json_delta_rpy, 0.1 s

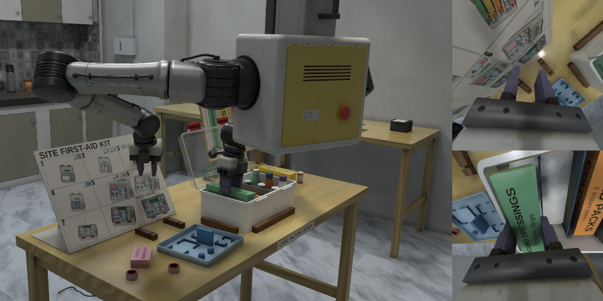R 291 5 122, -3 9 -100, 33 -94 -10, 45. L 423 232 179, 28 -19 -94, -57 -82 0, 30. Base. Camera -896 827 588, 81 -54 -23, -55 -83 3

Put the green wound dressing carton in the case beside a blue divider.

{"right": {"position": {"x": 0.2, "y": 0.0, "z": -7.0}, "grip": 0.41}}
